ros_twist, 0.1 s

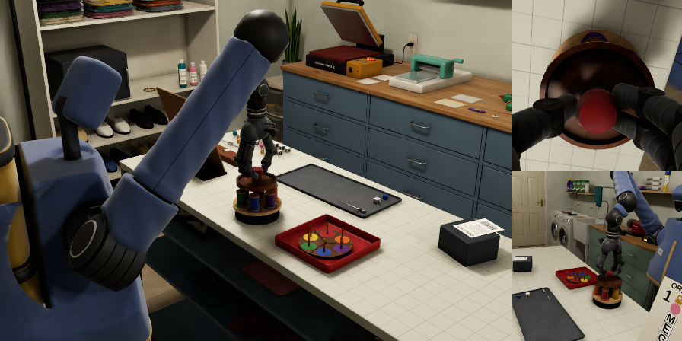R 627 231 156, 0 0 -100, -94 -33 0, 31, tips 0 -29 176, 15 24 177, -15 27 178. Camera -104 -1404 899, 38 84 -38, 91 -41 -2

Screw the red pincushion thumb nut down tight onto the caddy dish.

twist: {linear: {x: 0.001, y: -0.004, z: 0.002}, angular: {x: 0.01, y: -0.02, z: -1.92}}
gripper: {position: 0.016}
thumb: {thumb_x: 0.000, thumb_y: -0.012, thumb_z: 0.001}
index: {index_x: 0.000, index_y: 0.000, index_z: 0.000}
middle: {middle_x: 0.000, middle_y: 0.000, middle_z: 0.000}
